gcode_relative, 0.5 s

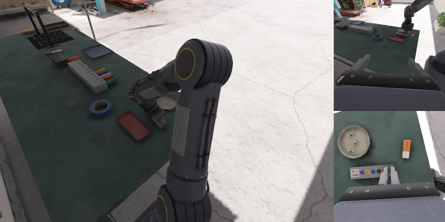R 338 -491 49, -14 -38 -92, -93 36 0, 8. L 420 69 237, 20 -89 -40, -98 -18 -10, 110. Camera 18 -68 630, 40 -58 -70, -82 -57 0

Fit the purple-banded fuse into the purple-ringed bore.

T1 G91 G1 X-2.0 Y0.5 Z-4.5 A0.7 B-0.1 C-0.5 S8.8
